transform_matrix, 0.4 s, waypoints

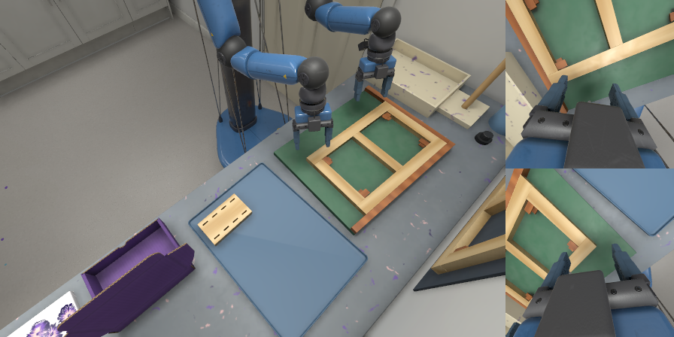R 557 -168 125, 27 -6 -96, -59 -80 -11, 80. L 532 123 127, 25 -7 -96, -52 -85 -8, 80. Base. Camera 837 -570 776, -42 27 -86, 60 80 -4
right matrix: 0.763 -0.589 0.267 0.557 -0.597 -0.800 -0.060 -0.168 0.249 -0.114 -0.962 0.125; gripper: 0.080
left matrix: 0.813 -0.523 0.255 0.532 -0.524 -0.849 -0.071 0.123 0.253 -0.075 -0.964 0.127; gripper: 0.080
base: 0.000 0.000 0.000

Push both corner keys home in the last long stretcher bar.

right matrix: 0.925 -0.108 0.364 0.516 -0.110 -0.994 -0.016 -0.154 0.363 -0.025 -0.931 0.149
left matrix: 0.929 -0.097 0.356 0.511 -0.099 -0.995 -0.014 0.145 0.356 -0.022 -0.934 0.149
